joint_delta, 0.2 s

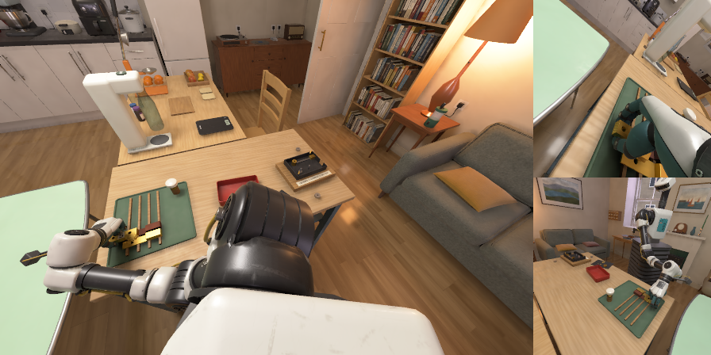R joints 26 -4 74 -39 -79 64, 554 -290 784, 4 -2 -100, 48 -88 4, 21, tips 15 29 124, 24 65 125, 6 66 125, -10 42 57, -22 42 51. Torso joints 331. Base. Head -85 48. Camera 22 -82 1430, 3 -67 -74, -99 -10 5

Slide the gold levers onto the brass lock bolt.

R492490512488495503485t502517495i499492498m500492497r500500500l501499501 B500500500 E500500
